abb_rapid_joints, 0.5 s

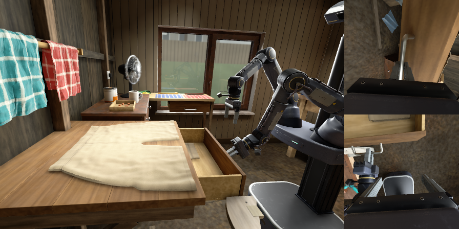R joints -22 41 -6 87 -18 59 27, 507 -89 862, 0 0 -100, 0 -100 0, 110. L joints -19 70 -8 105 25 -49 73, 586 65 689, 82 -2 -57, 57 0 82, 12. Torso joints 426. Base. Camera 976 817 1156, -11 -95 -28, -99 10 4
T_ROB_R: MoveAbsJ [-21.9,40.7,-5.9,87.3,-18.0,59.4,27.5], vmax, fine, tool0;
T_ROB_R: g_MoveTo 110.0;
T_ROB_L: MoveAbsJ [-18.8,70.4,-8.4,104.6,24.9,-48.9,72.8], vmax, fine, tool0;
T_ROB_L: g_MoveTo 11.7;
Set_torso [426.0];
Set_base [0.0,0.0,0.0];

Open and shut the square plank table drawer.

T_ROB_R: MoveAbsJ [-21.9,40.7,-5.9,87.4,-18.0,59.3,27.5], vmax, fine, tool0;
T_ROB_L: MoveAbsJ [-19.3,69.6,-8.4,107.3,25.2,-50.8,72.9], vmax, fine, tool0;
T_ROB_L: g_MoveTo 0.0;
Set_base [0.2,0.1,0.0];
